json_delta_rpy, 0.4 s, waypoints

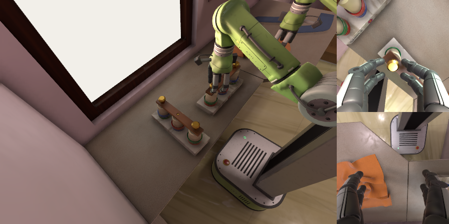R 232 -202 138, 0 0 -100, 0 100 0, 126, tips 18 -74 147, 18 74 147, -18 74 147, -18 -74 147. L 320 169 133, 0 0 -100, 70 -71 0, 35, tips 18 25 146, 18 -26 147, -18 -26 147, -18 26 147. Base. Camera 111 602 603, 45 -37 -81, -72 -69 -9

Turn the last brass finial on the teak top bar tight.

{"right": {"position": {"x": -0.1, "y": 0.0, "z": 0.0}}, "left": {"position": {"x": -5.6, "y": -5.9, "z": 0.9}, "rotation": {"roll": 0.0, "pitch": 0.1, "yaw": -0.3}, "grip": 0.23, "thumb": {"thumb_x": 0.0, "thumb_y": -5.0, "thumb_z": 0.0}, "index": {"index_x": 0.0, "index_y": 6.0, "index_z": 0.0}, "middle": {"middle_x": 0.0, "middle_y": 6.1, "middle_z": 0.0}, "ring": {"ring_x": 0.0, "ring_y": -5.0, "ring_z": 0.0}}}
